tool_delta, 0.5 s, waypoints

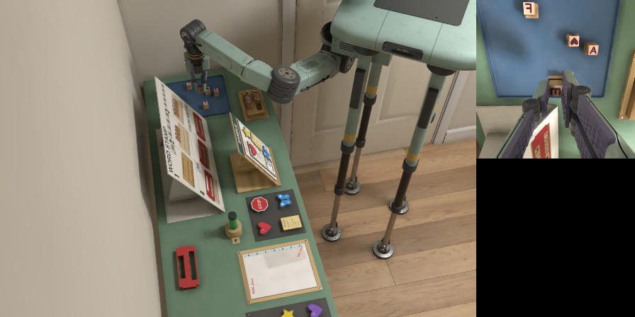R -213 1410 1464, -2 100 0, 99 2 16, 15. Base. Camera 2316, -4 79 62, 100 5 0

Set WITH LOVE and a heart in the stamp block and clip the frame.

R442687507498500498494 B500500500
